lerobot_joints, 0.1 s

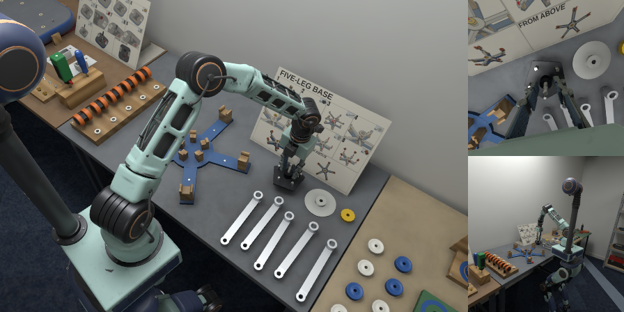R joints -15 50 -36 89 35 52 -39, 576 -85 82, 0 1 -100, 10 -99 -1, 39. Torso joints 331. Base. Camera -67 -431 1091, 43 41 -80, 73 -68 4
{"j1.pos": -15.1, "j2.pos": 50.3, "j3.pos": -35.9, "j4.pos": 89.2, "j5.pos": 35.1, "j6.pos": 52.4, "j7.pos": -38.9, "grip.pos": 28, "t1.pos": 330.7, "forward.pos": 0.0, "left.pos": 0.0, "turn_left.pos": 0.0}

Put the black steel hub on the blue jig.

{"j1.pos": -14.6, "j2.pos": 51.4, "j3.pos": -35.0, "j4.pos": 89.5, "j5.pos": 35.8, "j6.pos": 50.7, "j7.pos": -39.4, "grip.pos": 28, "t1.pos": 330.8, "forward.pos": -0.1, "left.pos": -0.1, "turn_left.pos": 0.0}
